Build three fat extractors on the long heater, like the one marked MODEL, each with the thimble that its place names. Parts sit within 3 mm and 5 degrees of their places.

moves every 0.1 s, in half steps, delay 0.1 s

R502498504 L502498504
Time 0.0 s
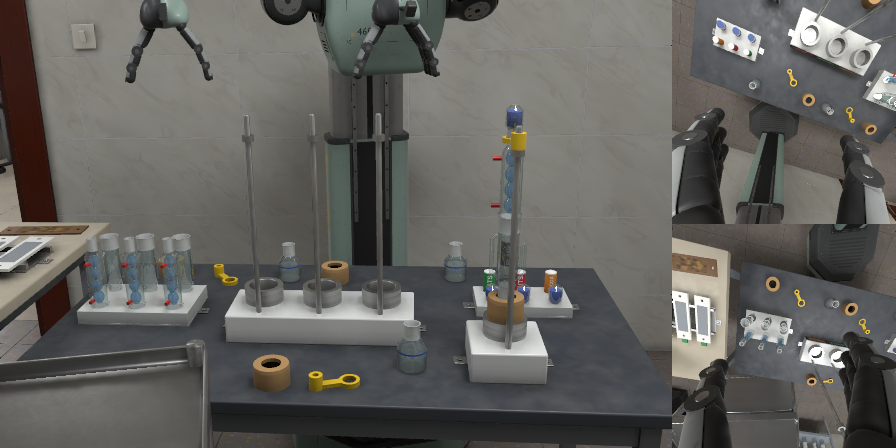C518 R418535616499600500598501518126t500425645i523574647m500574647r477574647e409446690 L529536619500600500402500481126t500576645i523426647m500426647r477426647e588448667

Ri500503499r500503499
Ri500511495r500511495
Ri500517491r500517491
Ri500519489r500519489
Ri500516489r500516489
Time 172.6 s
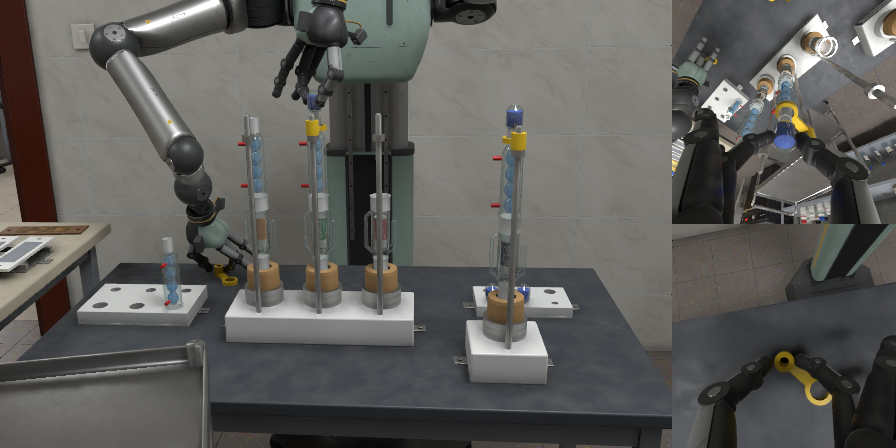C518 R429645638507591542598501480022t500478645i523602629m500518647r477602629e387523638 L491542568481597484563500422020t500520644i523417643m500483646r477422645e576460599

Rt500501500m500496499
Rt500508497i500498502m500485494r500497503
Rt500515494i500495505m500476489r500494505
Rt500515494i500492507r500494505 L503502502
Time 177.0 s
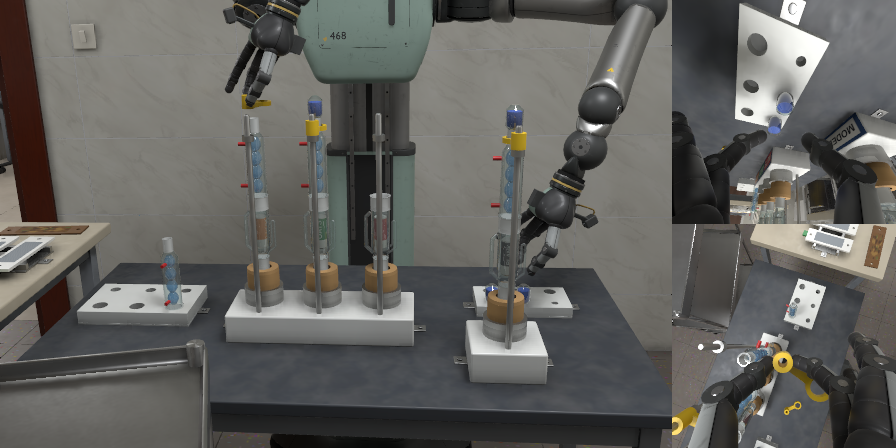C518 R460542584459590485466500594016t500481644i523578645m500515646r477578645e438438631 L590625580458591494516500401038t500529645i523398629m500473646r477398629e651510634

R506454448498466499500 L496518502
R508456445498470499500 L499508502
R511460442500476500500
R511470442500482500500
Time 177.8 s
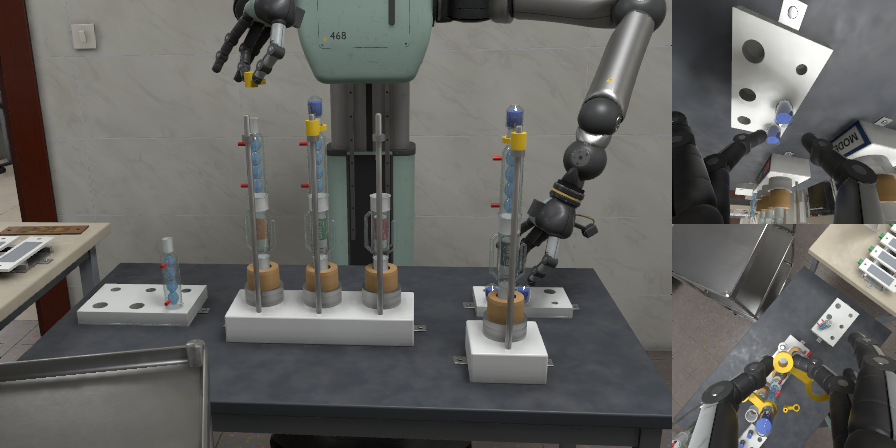C518 R464531560466590473438500579016t500481644i523578645m500515646r477578645e442437631 L590629580459591493517500401038t500529645i523398629m500473646r477398629e650512633

R499526497
R498518503
R498514503
R499508502
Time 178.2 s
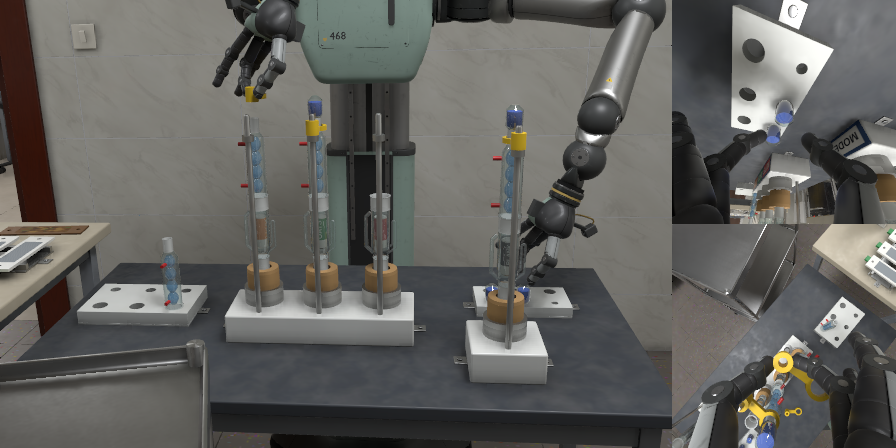C518 R465536559467590473438501578016t500481644i523578645m500515646r477578645e442440628 L590629580459591493517500401038t500529645i523398629m500473646r477398629e650512633

R499504502
hold
hold
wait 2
R498498503
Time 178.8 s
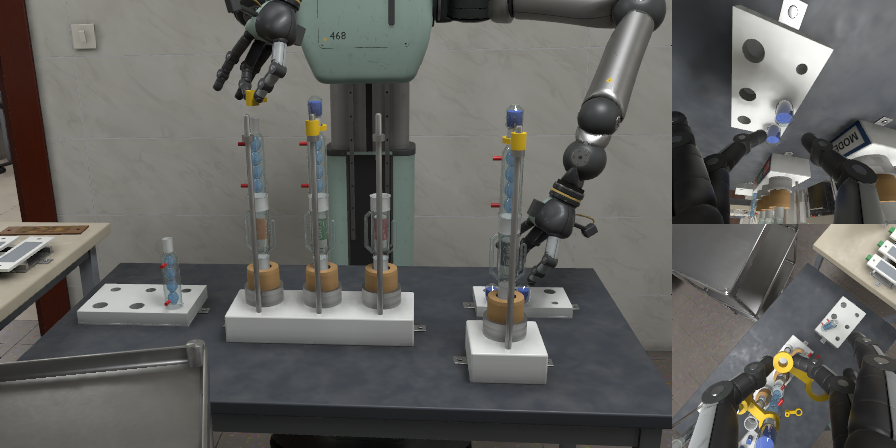C518 R465537559467590473438501578016t500481644i523578645m500515646r477578645e442440627 L590629580459591493517500401038t500529645i523398629m500473646r477398629e650512633

R497498505 L494498501
hold
L496498502
hold
hold
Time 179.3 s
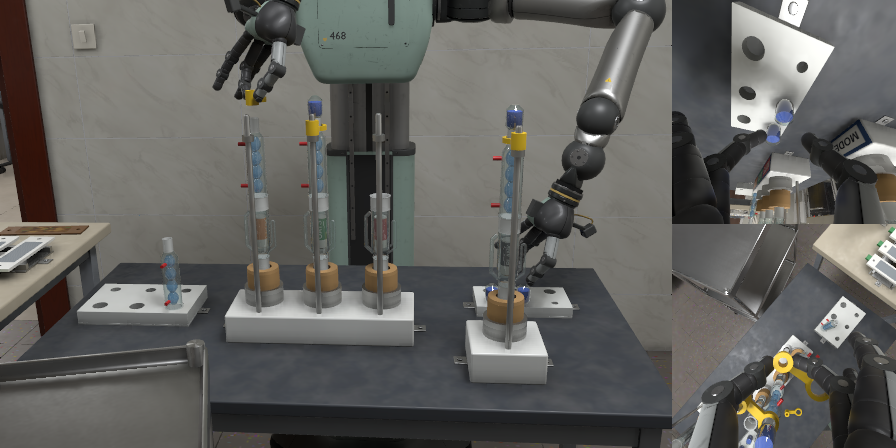C518 R465537559467590473438501578016t500481644i523578645m500515646r477578645e442440628 L589629580459591493517500401038t500529645i523398629m500473646r477398629e650512632

R496500502503502499500 L498514503
R494502501503504499500 L499532504t500499500m500501500
R493504500503506499500 L499540504t500496500m500505500
R493504500503506499500 L499536502m500504500
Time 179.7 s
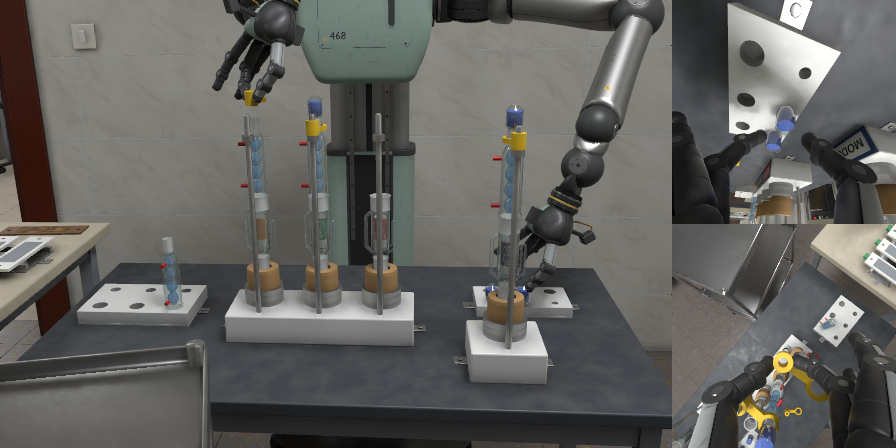C518 R464538559466591475439500580016t500481644i523578645m500515646r477578645e442441627 L589634581459591493517500401038t500529645i523398629m500473646r477398629e649514631

R492506502503506499500 L499524502t500496500m500504500
R492506502501506498500 L498512503t500496500m500504500
R492508502501506498500 L499502502t500496500m500504500
R492510502503504499500 Lt500496500m500504500
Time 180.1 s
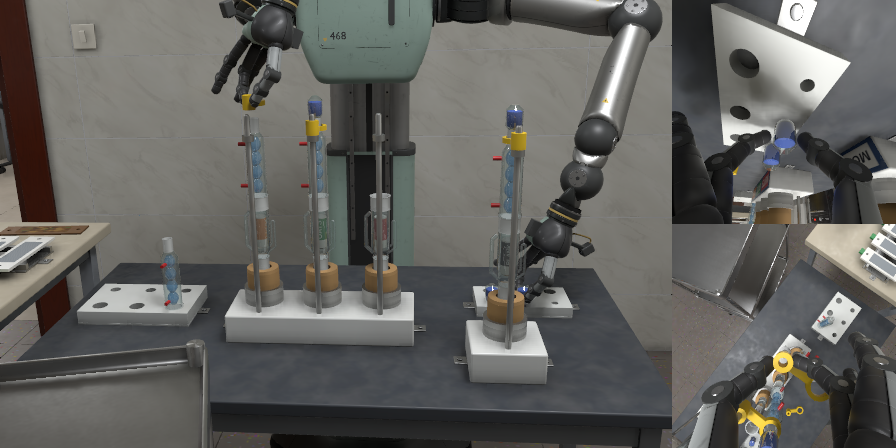C518 R463539558466591478443499582016t500481644i523578645m500515646r477578645e442442626 L589639581458591493516500401028t500524644i523398629m500478646r477398629e647517629

R494514501 Lt500500501m500501500
R497518501500502500500 Lt500493498i500501501m500511496r500502502
R498526503 Lt500484494i500504503m500524490r500506505
R498528503 Lt500478490i500507506m500531484
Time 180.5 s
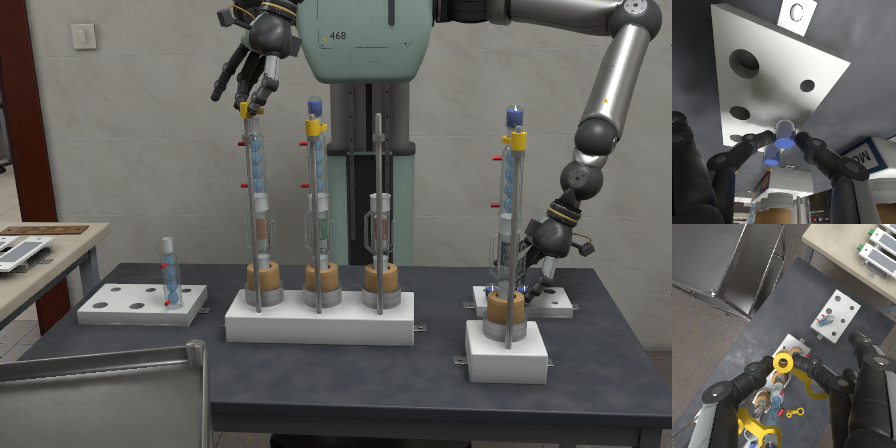C518 R462543558465592480445498583016t500481644i523578645m500515646r477578645e442444624 L589639581459591493517500401021t500521645i523398630m500482645r477398630e647517629

R498518503 Lt500481492i500506505m500527487r500506505
Li500506505m500526488r500506505
Lt500483494i500506505m500525489r500507505
Li500506504r500507505
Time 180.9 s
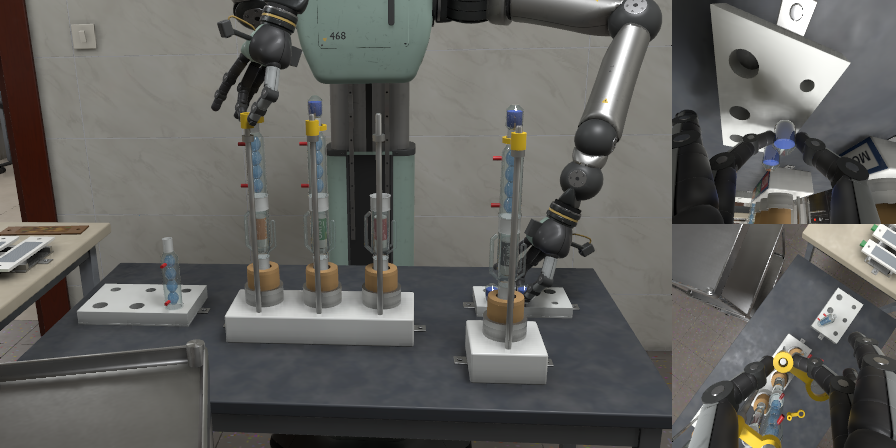C518 R462547558465592480445498583016t500481644i523578645m500515646r477578645e442446622 L589639581459591493517500401019t500520644i523405636m500483645r477406636e647517629

L499496502t500484494m500524490
R498506503500498500500 L499486502t500485494i500504502m500523490r500505503
R498512503t500505498m500492497 L499474502t500486495i500505503m500522491r500503502
R499512504t500502499m500497499 L496456502i500506503m500521491
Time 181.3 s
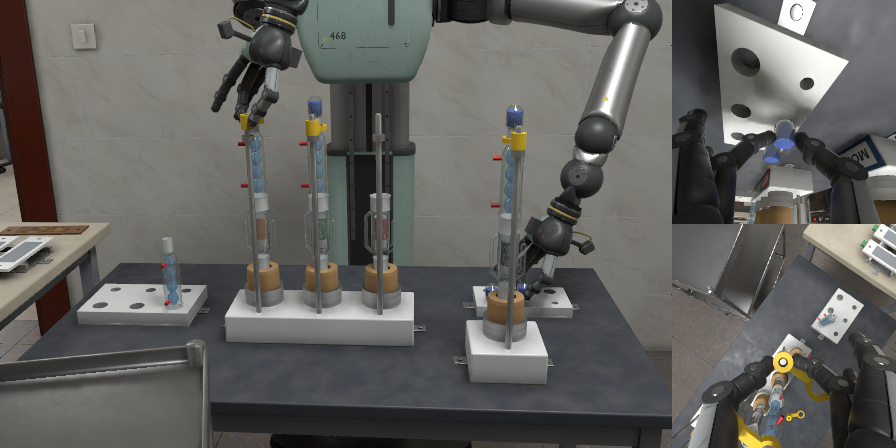C518 R462547558465591479444498583016t500481644i523578645m500515646r477578645e442446622 L589637581459591493517500401019t500520644i523412640m500483646r477413641e647516629

R499510504t500499500m500501500 L491438503t500487495i500506503r500502501
R498506503 L474420506m500520492r500501500e513466513
R498504503t500499500m500501500 L456408508i500504502
Rt500499500 L442408511500498500500i500504502r500502501
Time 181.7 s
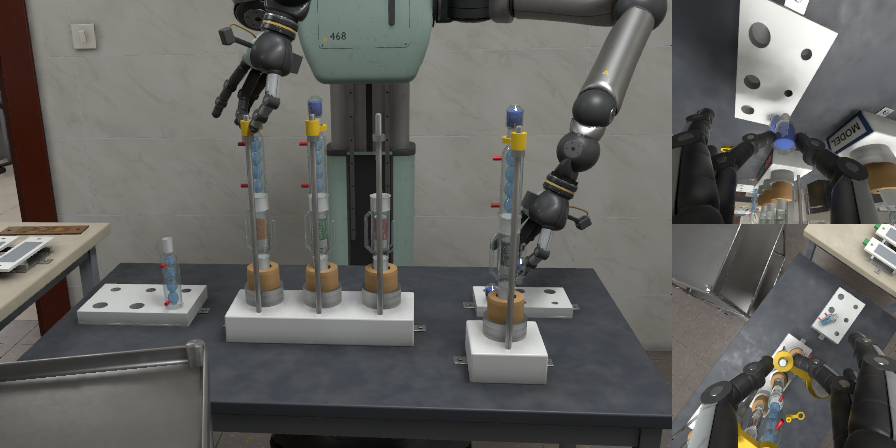C518 R462550558465591479444498583019t500480644i523578645m500517647r477578645e442447621 L585623581458591493517500401020t500520644i523418643m500483646r477415642e651511633

R498498503t500497500m500503500 L435412514t500488496m500519492r500504502
R498488503t500492500i500508496m500507500r500508496 L429414515500496500500
R498476503i500514492m500508500r500514492 L425412514502496501500
R495462504t500496500i500514492r500514492e502494504 L425416514502496501500i500501500r500503501e484472470
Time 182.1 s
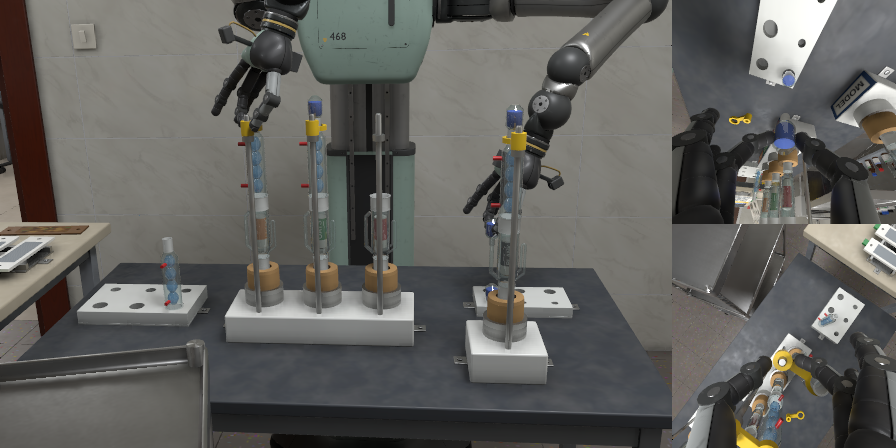C518 R462548558465591479444498583028t500475645i523582643m500521647r477581643e442447621 L571604583459591491520500402020t500520644i523421645m500483646r477418644e652506635

R488452504t500501500i500513491m500501500r500513491e498478518 L426416512500496500500
R468456507501500498500t500502500i500510493r500510493 L425416514500494500500
R450472512503500495500t500501500i500509494r500508494 L425420514501494498500m500518493r500502501
R433492517507500490500i500506495r500506496 L421418509501494498500
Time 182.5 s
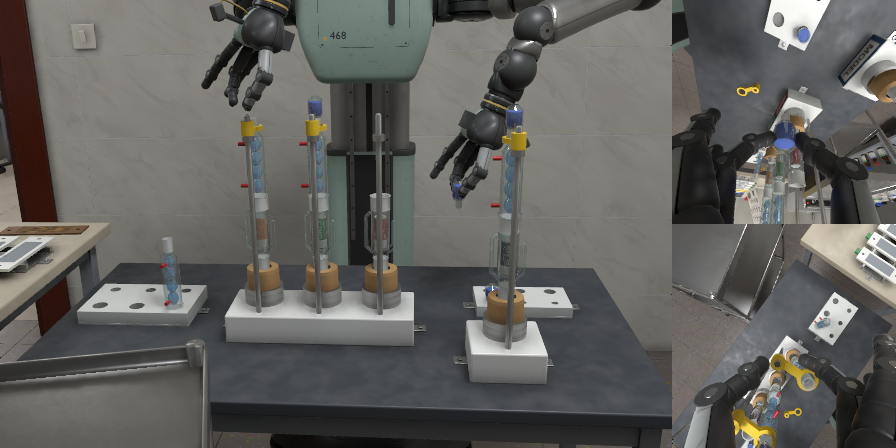C518 R458540559466592480444497583032t500474645i523598633m500524647r477597633e440443625 L555586586459591490524500403020t500520644i523422645m500483646r477421644e648499628

R422512519510500485500r500504497 L417418504502496501500
R420540525513500477500i500502498r500502498e399544513 L418422502502496501500
R425560531515500474500i500502498e390564509 L420422501500494500500
R432572536516502472500r500502498e395578508 L418422500500494500500
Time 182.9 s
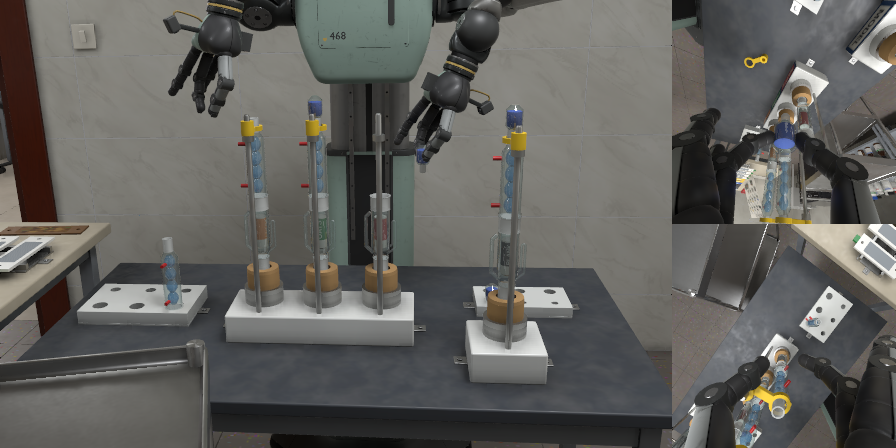C518 R442545564479597488444498583032t500474645i523600632m500524647r477600631e421446630 L538568586459591489527500404020t500520644i523422645m500483646r477422645e638491617

R439578536518502471500i500504496r500502498e407580512 L417422497500494500500
R444584537518502471500i500504496e417588511 L419424495500496500500e425442461
R447586534518502471500i500503498e433588510 L418424492500496500500e424444465
R450588534518502471500e443588509 L417426490500494500500e420448472
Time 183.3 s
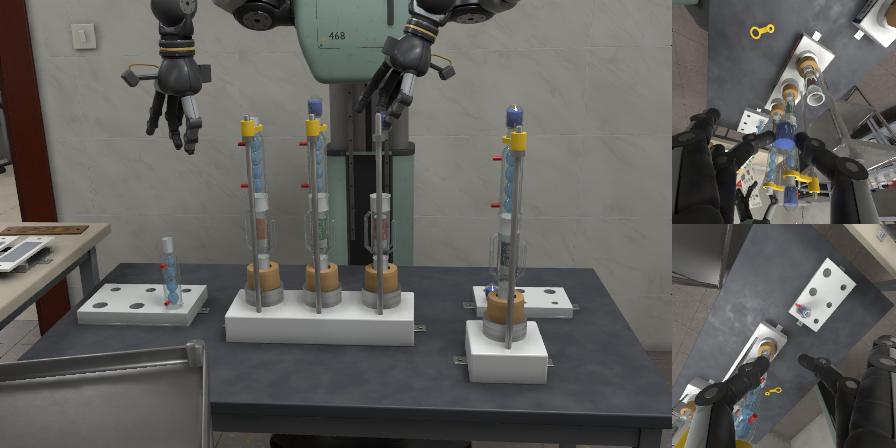C518 R429563572500600502445499583032t500474645i523600632m500524647r477598633e400463633 L520552584460591487531500405020t500520644i523422645m500483646r477422645e623479607

R454588532516500472500i500503497r500503498e459580506 L419430488499494502500e419452476
R458588529515500474500i500502498e471576500 L418430485499494502500
R465588527514502476500r500504496e483574493 L418430485
R473580522511502483500e493562488 L416432484500496500500
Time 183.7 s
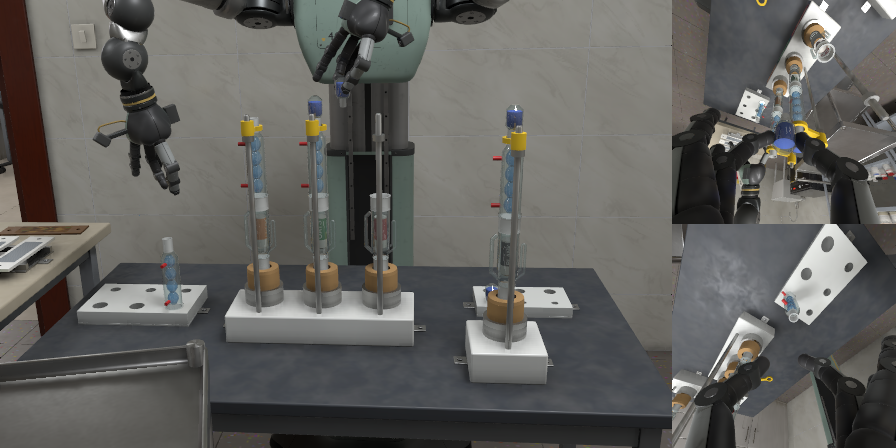C518 R420583578521597515445499583032t500474645i523602629m500524647r477600632e390481635 L501536580460591485536500407020t500520644i523422645m500483646r477422645e606467602

R482570516507500490500e495558489 L415434483499494502500
R490556510 L418444482499494502500
R497544508501502498500 L419454484499496502500
R503526502 L424472484
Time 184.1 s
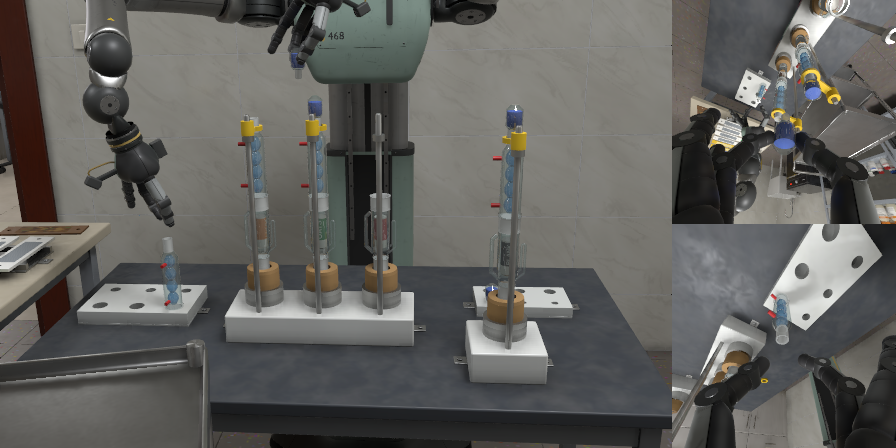C518 R416598581528594519445499584032t500474645i523602629m500524647r477602629e388493634 L482523576461591484539500408020t500520644i523422645m500483646r477422645e586459601

R503514502 L431490484499498502500
R502506501 L441514487
L455534491499498502500
L473546496
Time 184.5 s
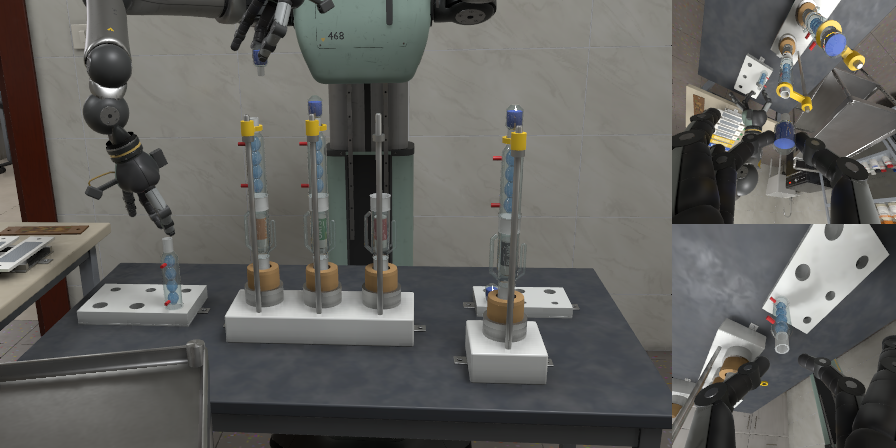C518 R415602581528594519446499584032t500474645i523602629m500524647r477602629e388496633 L467524572461591483540500408020t500520644i523422645m500483646r477422645e570458601

R503498502 L488548499
L497542501
L501532503
L502522504e495508497
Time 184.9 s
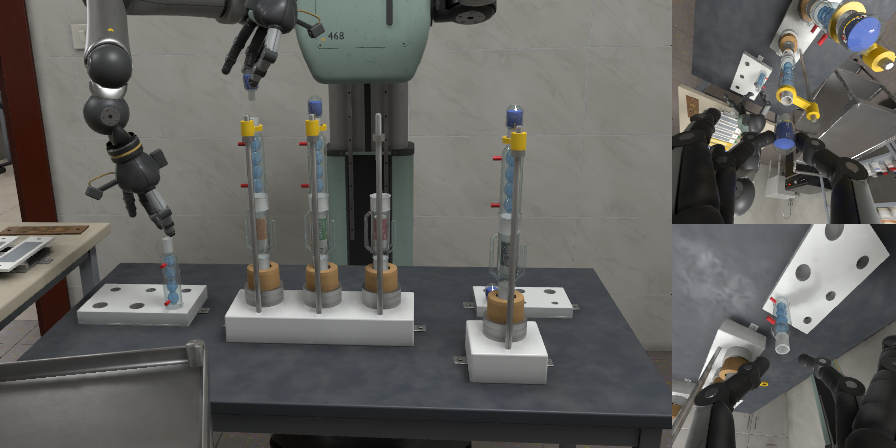C518 R416602581528594519446499584032t500474645i523602629m500524647r477602629e388496633 L464533571461590483541500409020t500520644i523422645m500483646r477422645e566463598

L503516502
L502506501
L502502501
hold
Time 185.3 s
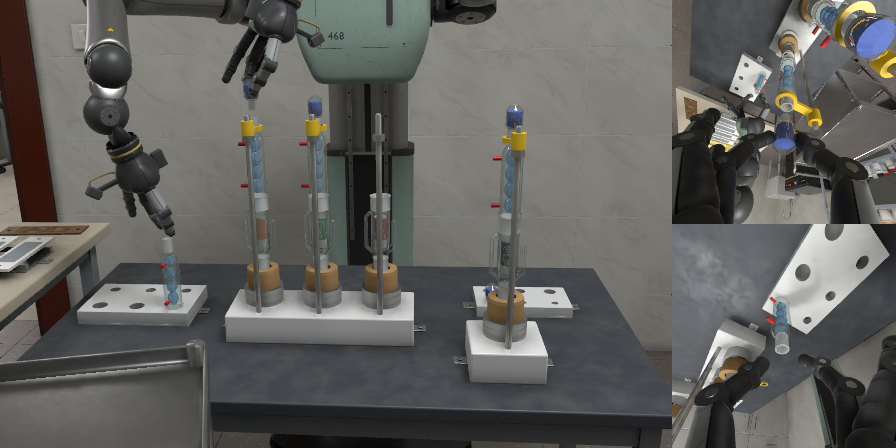C518 R415602581528594519446499584032t500474645i523602629m500524647r477602629e388496633 L464537571461590483541500409020t500520644i523422645m500483646r477422645e566464598

hold
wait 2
R503498502 L505498503
R506496502 L507498505
hold
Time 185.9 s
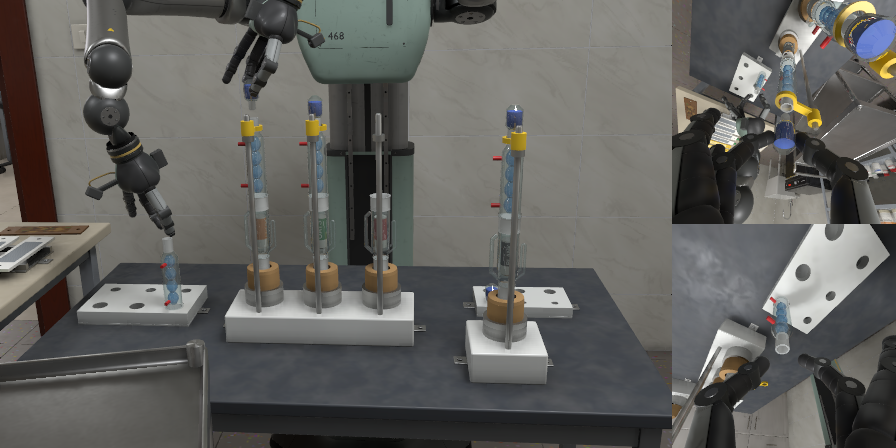C518 R416602581528594519446499584032t500474645i523602629m500524647r477602629e388496633 L464537571461590483541500409020t500520644i523422645m500483646r477422645e566465598

hold
R503498502 L503498502
hold
R503500502
R502510504 L502504501
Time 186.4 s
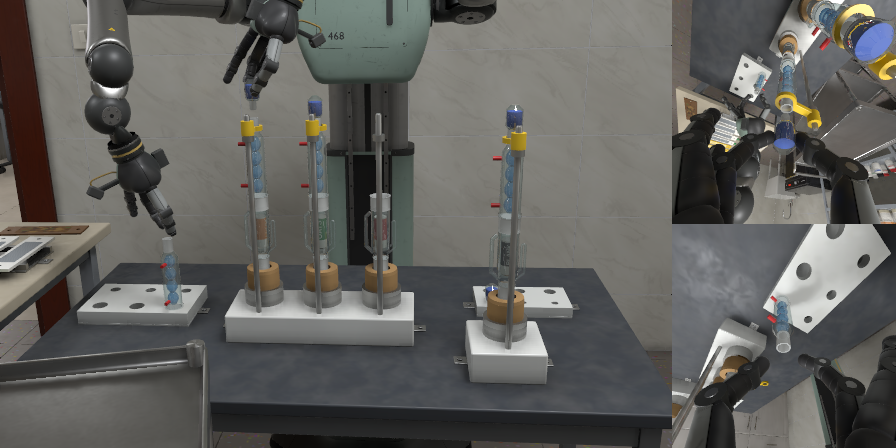C518 R416602581528594519446499584032t500474645i523602629m500524647r477602629e389496633 L465537572461590483541500409020t500520644i523422645m500483646r477422645e566465598

R499524504t500501500m500498500e499528494 L502510501
R501530503t500504500m500495500e503532492 L500512500501500498500
R501532503t500508500m500492500 L500514500
R502522501t500510500 L502516501
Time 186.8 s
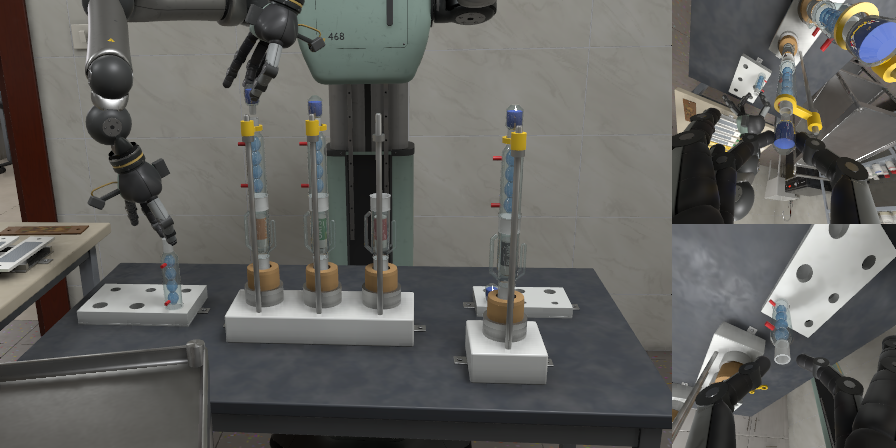C518 R416607582528594519446499584027t500476645i523602629m500521647r477602629e389500633 L464539571461591483541500409020t500520644i523422645m500483646r477422645e565466597

R503510502t500504500m500495500 L503516502
Rt500504500m500495500 L503510502
Rt500503499m500494498
R501498503t500514494i500496504m500479490r500497503
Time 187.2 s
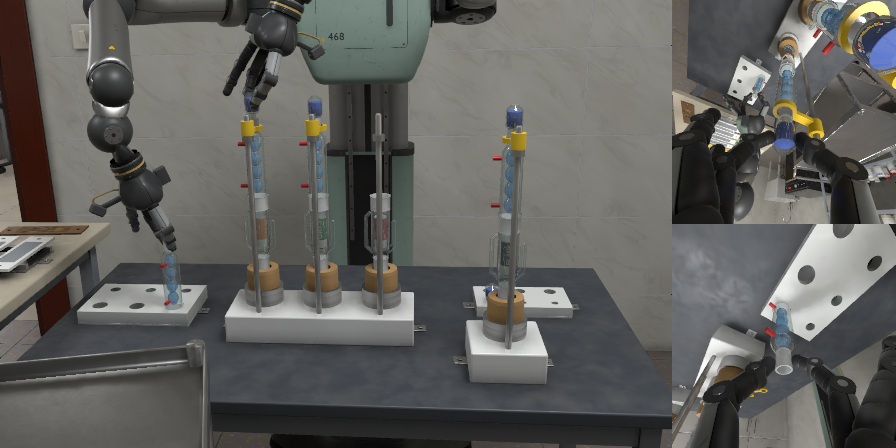C518 R416610582528594519446499584016t500482645i523602629m500515647r477602629e389502632 L464542571461591483541501409020t500520644i523422645m500483646r477422645e565467596

Rt500523489i500494505m500467480r500494505
Rt500525487i500494505m500465478r500494505 L503498502
Rt500525487i500494505m500464478r500494505
Rt500525487i500494505m500463477r500494505 L503500502
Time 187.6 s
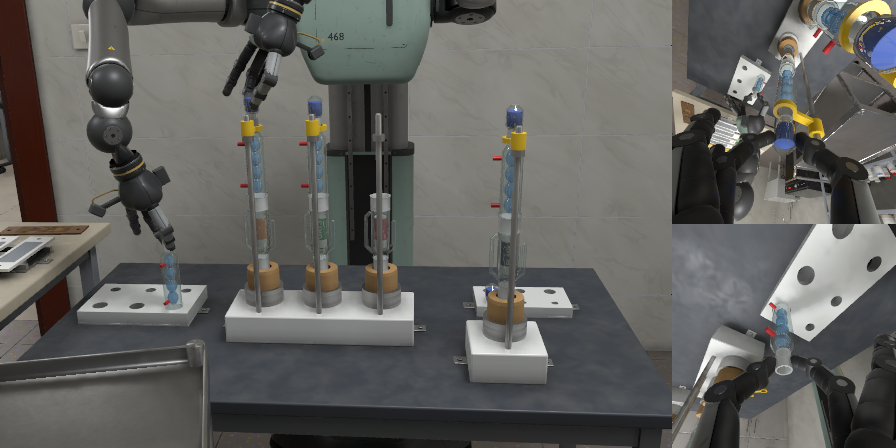C518 R416610582528594519446499584011t500484644i523597634m500513646r477597634e389502632 L464542571461591483541500409020t500520644i523422645m500483646r477422645e565468596

Ri500493505r500493505 L503504502
Rr500493504 L502508504t500494498m500510497
Rr500493504 L501508503t500499500m500501500
R502494501i500496503r500493504 L502506501t500501500m500499500
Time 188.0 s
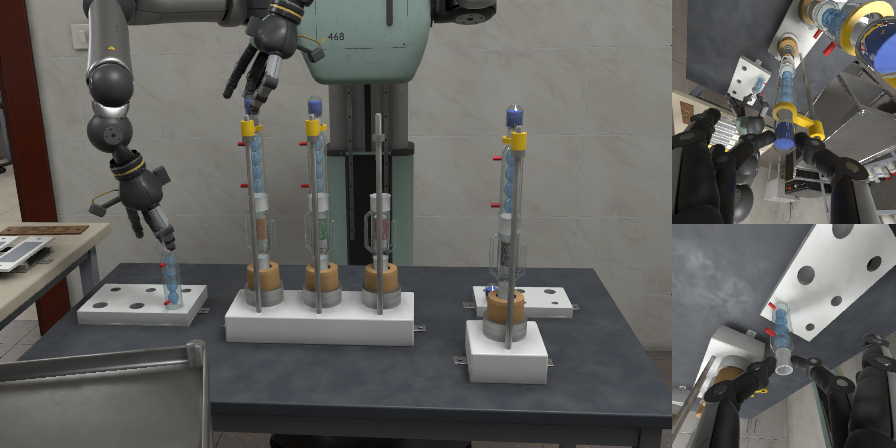C518 R416610582528594519446499584011t500484644i523590639m500513646r477589640e389502632 L464544571461591483541500409021t500521644i523422645m500482646r477422645e565468596

R502490501i500495503r500493504 L503502502
R503478502i500497502r500493504 Lt500501500
R503464502 Lt500501500m500499500
R503444502 L502494504t500505500m500496500
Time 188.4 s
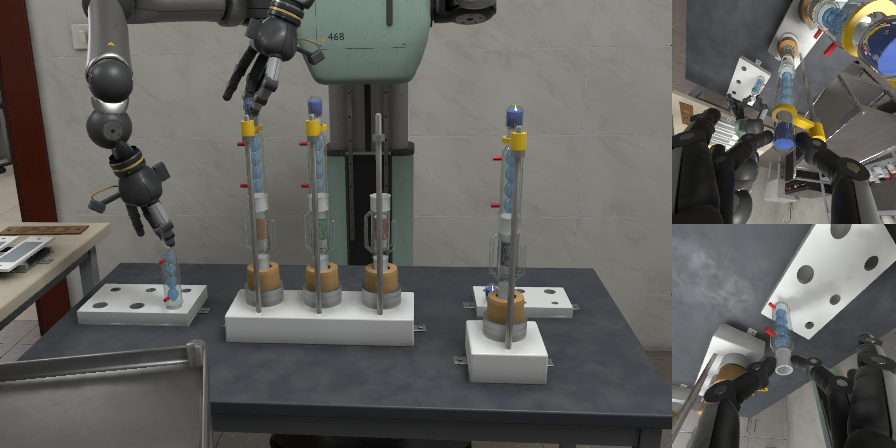C518 R416607582528594519446499584011t500484644i523586642m500513646r477581644e389501633 L464544571461591483541500409024t500522645i523422645m500480646r477422645e565469596

R505426503500502500500 L502484504t500508500i500488494m500492500r500488494
R508410506500506500500 L503468502t500506500i500486492r500486492
R512398508500510500500 L508452503i500486492r500486492
R518392512500516500500e488456528 L518444505i500487491r500487491
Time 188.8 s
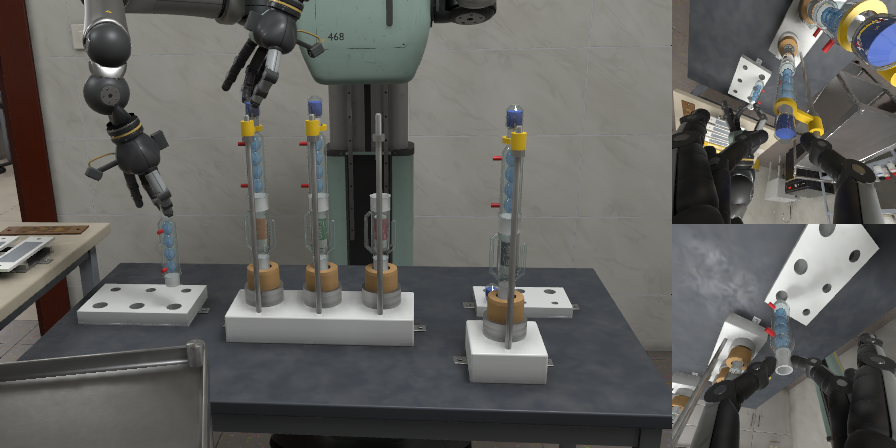C518 R417590582528594518448500586011t500484644i523586642m500513646r477579645e386495637 L464540571461591483541500409037t500528645i523412639m500473646r477412640e565467597

R528394516500522500500e490446532 L537450506i500490493r500489491
R535394519500528500500e491450535 L562464506500498500500i500492494r500492493
R545400523503532499500e488462538 L585480510501498498500i500495496
R552406526503534499500e488470538 L601492511501498498500
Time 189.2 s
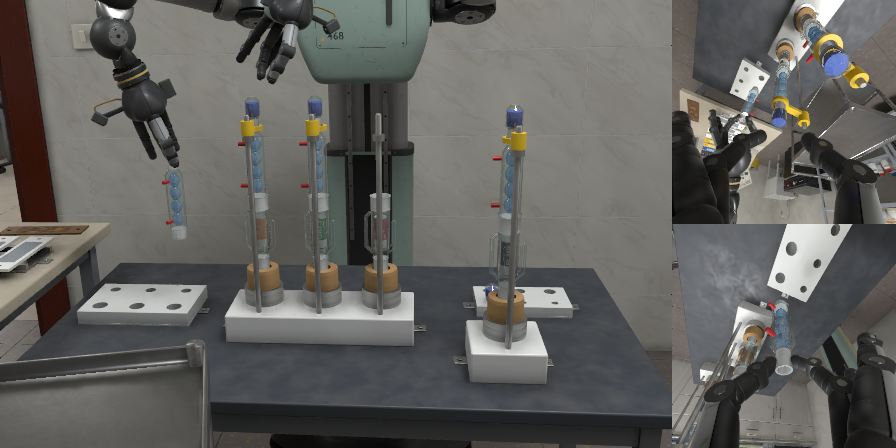C518 R423568585531594511465500594011t500484644i523586642m500513646r477579645e382484646 L473531572461591483541500409039t500529645i523399631m500472646r477399631e573462598

R560410533500536500500e492466540 L609502511502496497500
R567418536500536500500e493470539 L609512511502494497500
R572428540501536498500 L605520513501494496500
R579434540501536498500 L603532512502494494500e581516516
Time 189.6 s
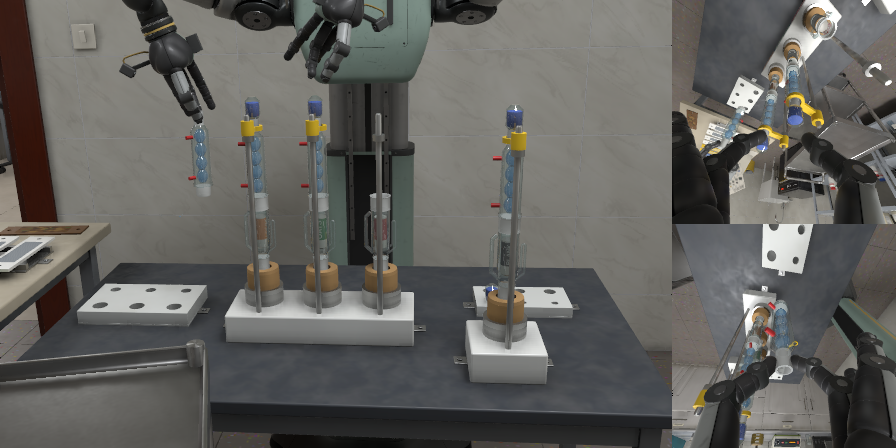C518 R436550591533594503491500600011t500484644i523586642m500513646r477579645e380477655 L496532574464591482544500410039t500529645i523397629m500472646r477398629e593463600

R585440539501536498500 L598542509503494495500e578522517
R591448533501536498500 L594552508502494497500e571530517
R598452526500536500500 L591562509502492497500
R602456517500536500500 L585568510503492495500
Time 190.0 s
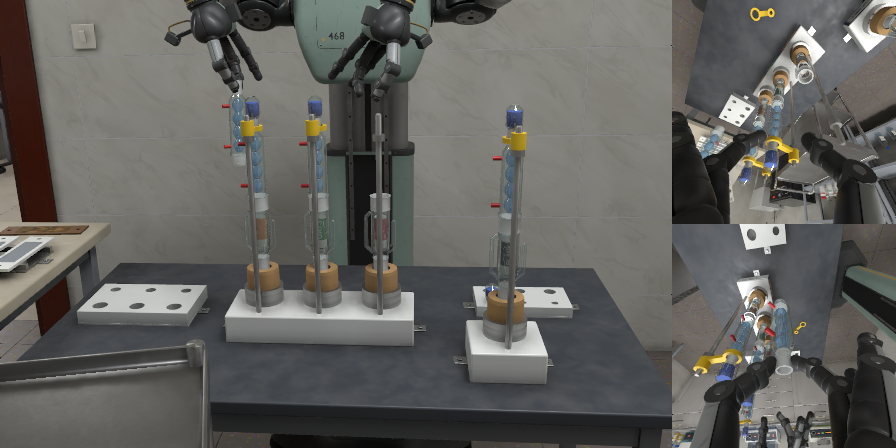C518 R455537598533594493519501598011t500484644i523586642m500513646r477579645e380474658 L517543576467593482549500413039t500529645i523397629m500472646r477398629e611468604

R604464503501536498500 L579572508503494495500
R604472489501536498500 L575578507501494496500
R603482473501536498500 L570580507501494496500
R599490458499536497500 L568580507502492497500e541544518
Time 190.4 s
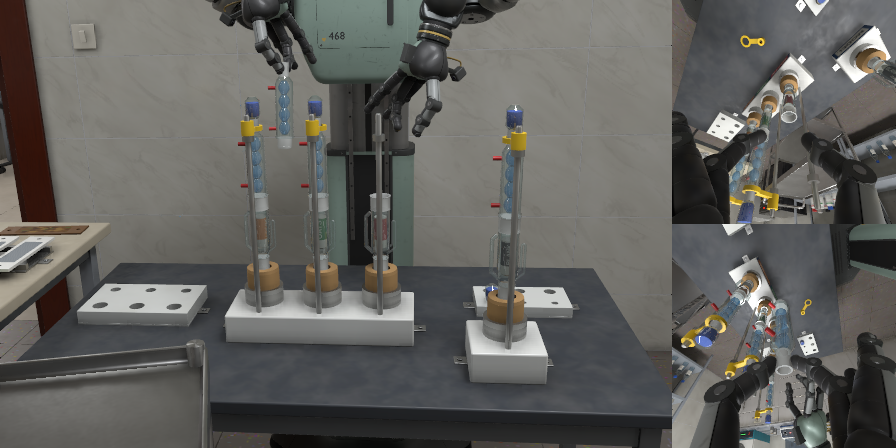C518 R477530597529594485544501590011t500484644i523586642m500513646r477579645e389464648 L534559578471594482553500415039t500529645i523397629m500472646r477398629e624478608

R594498448499536497500 L565584508502492497500e540544520
R587504440499532497500 L560584507502494497500e534544518
R580510436498528499500 L560586507502494497500
R574512434498522499500 L559586506502494497500
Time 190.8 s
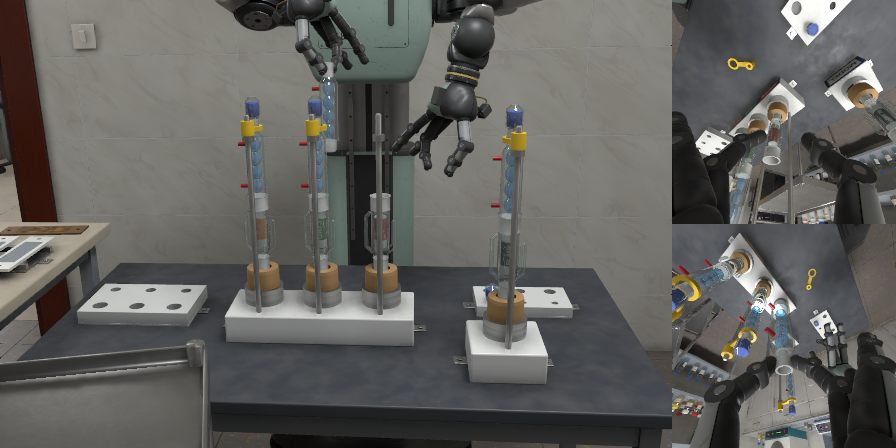C518 R497531585526594478565500576011t500484644i523586642m500513646r477579645e408457631 L548578579474595483557500418039t500529645i523397629m500472646r477398629e633488612

R567512437498516499500 L558588508502492497500
R557514445498510499500e570502461 L558586508501492496500
R548516455498506499500 L556588510501494496500
R535518466 L550586508501496498500
